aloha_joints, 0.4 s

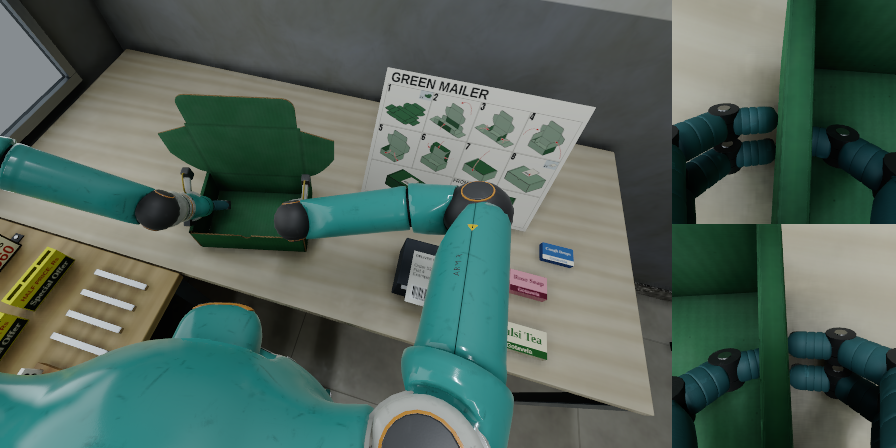R joints 86 41 -90 112 -145 76 11, 503 -62 19, 59 1 -80, 2 -100 1, 6, tips 0 -13 130, 12 10 129, -12 10 129. L joints 100 58 -115 120 -148 57 25, 499 185 15, 57 0 -82, 4 -100 3, 7, tips 0 12 129, 12 -12 130, -12 -12 130. Torso joints 461. Base. Camera 99 -154 706, 47 3 -88, 8 -100 1
[1.751, 1.017, -2.015, 2.090, -2.578, 0.989, 0.429, 0.05, 0.000, 0.012, 0.129, 0.012, -0.012, 0.130, -0.012, -0.012, 0.130, 1.499, 0.721, -1.579, 1.949, -2.539, 1.335, 0.192, 0.04, 0.000, -0.013, 0.130, 0.012, 0.010, 0.129, -0.012, 0.010, 0.129, 0.461, 0.000, 0.000, 0.000]

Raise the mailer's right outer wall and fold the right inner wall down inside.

[1.694, 0.994, -2.021, 2.090, -2.702, 1.058, 0.498, 0.03, 0.000, 0.010, 0.128, 0.012, -0.012, 0.130, -0.012, -0.011, 0.130, 1.482, 0.676, -1.601, 1.908, -2.587, 1.368, 0.223, 0.00, 0.000, -0.007, 0.126, 0.012, 0.008, 0.129, -0.012, 0.009, 0.128, 0.460, 0.000, 0.000, 0.000]
